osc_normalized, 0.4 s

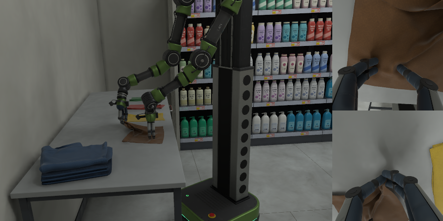R 519 -291 849, -1 -1 -100, -70 -72 1, 0, tips 0 -12 142, 12 -4 144, -12 -2 144. L 443 -57 817, 0 0 -100, -49 -87 0, 40, tips 0 29 145, 12 -28 146, -12 -28 146. Base. Camera 1169 1355 1452, -48 -82 -30, -86 52 -4

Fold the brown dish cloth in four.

[-0.016, -0.041, -0.023, 0.006, -0.004, -0.050, 1.00, 0.000, 0.000, 0.000, 0.000, 0.000, 0.000, 0.000, 0.000, 0.000, 0.000, 0.000, 0.000, 0.000, 0.000, 0.000, 0.34, 0.000, 0.000, 0.000, 0.000, 0.000, 0.000, 0.000, 0.000, 0.000, 0.000, 0.000, 0.000]
